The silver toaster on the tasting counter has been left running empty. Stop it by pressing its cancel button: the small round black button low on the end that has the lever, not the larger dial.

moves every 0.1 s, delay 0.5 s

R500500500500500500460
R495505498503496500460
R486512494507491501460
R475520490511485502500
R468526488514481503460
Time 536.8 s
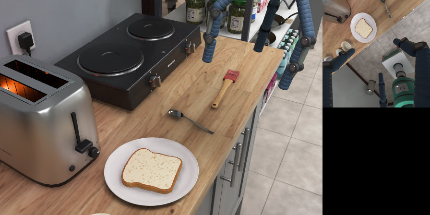C536 R538573382483598497541510591128e634445305

R462531487516479505460
R459533486517479507460
R458534487517479509460
R457535488516479510460
R457535489516479510460
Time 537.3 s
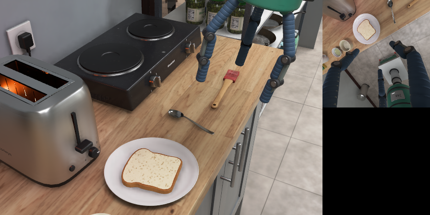C536 R531579380481598505526500597093e632446304

R457535491516480511460
R457535493516481511467
R457536495516483511500e467524511
R456537497517484511500e462526513
R456536500518484511500e460532514
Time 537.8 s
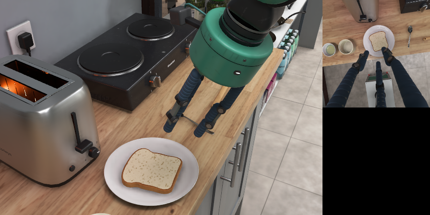C536 R507598373462590524488470595033e620453303

R460535503517487510500e461535514
R465530505516489509500
R472523507514492507500
R479519508511494505500
R487511506506496504500
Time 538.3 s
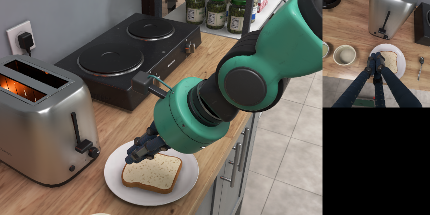C536 R487615371442575532470444577002e607462307

R495504504503498502500
hold
hold
R499500501
R493503504
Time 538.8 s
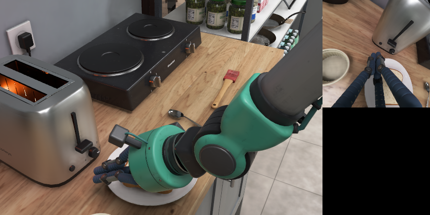C536 R472628374428559537467424556002e589480313

R485507507
R480510510
R480510510
R484508509
R487507508
R491503506
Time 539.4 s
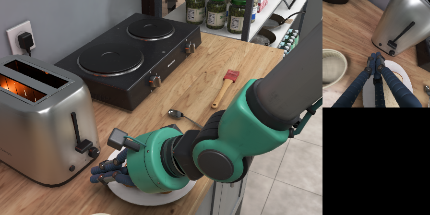C536 R470629375428558537467424555002e588481314

R493502505
R495501503
R497500502
R497499502
R498499501
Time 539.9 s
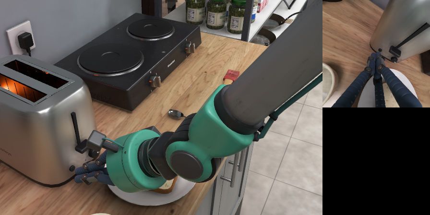C536 R461634380428559537467424555002e581488318

R502498499
R507495495
R515484491
R519476489
R514481493
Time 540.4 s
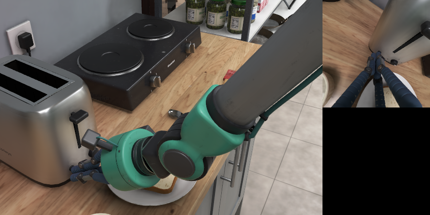C536 R459634381428559537466424555002e581489318

R505493498
R500501500
hold
hold
hold
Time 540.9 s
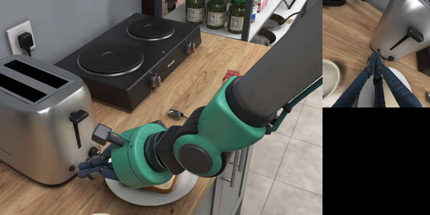C536 R465628377428558537467423555002e586483316

R510487495500500500540
R520474490500500500540
R529462485500500501540
R532461484500500500540
R533460483500500500540
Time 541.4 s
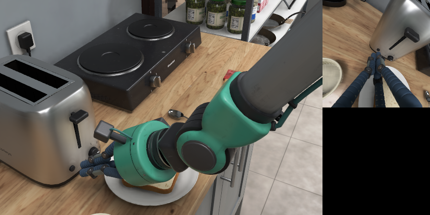C536 R466627377428559537467424555002e587481315

R532459483500500500540
R526467486499500499540
R519476490499500499540
R510487495500500499540
R504496499500500499540
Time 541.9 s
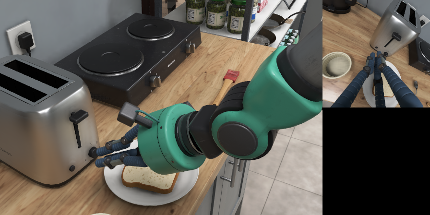C536 R479610370427558537467423555030e603467307

R500500500500500500540
R500500500500500500534
hold
hold
hold
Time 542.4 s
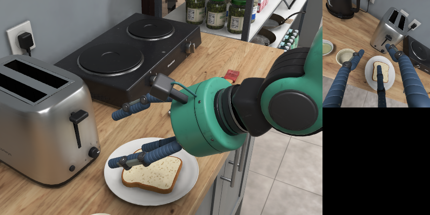C536 R488600366428558537467424555088e614458301

hold
hold
hold
hold
hold
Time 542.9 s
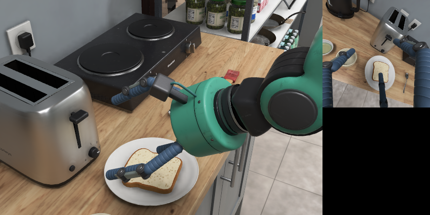C536 R488600366428558537467424555127e614458301

hold
hold
hold
hold
hold
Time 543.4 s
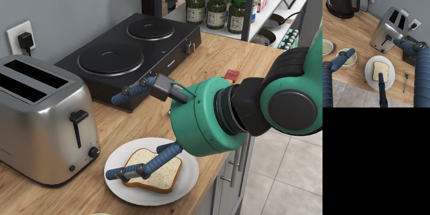C536 R488600366428558537467424555127e614458301

done
